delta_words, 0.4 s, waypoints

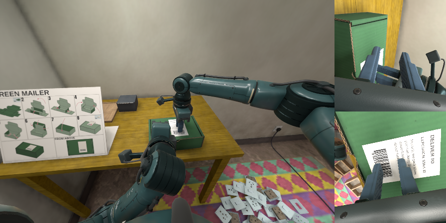R 55 357 377, -1 100 -1, -14 1 99, 25. L -35 288 288, -14 40 90, 9 -90 42, 32. Base. Camera 1233, 0 58 81, 100 0 0

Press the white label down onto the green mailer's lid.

R down 14 near 2 tipaway 1 L left 2 tipaway 0 B500500500
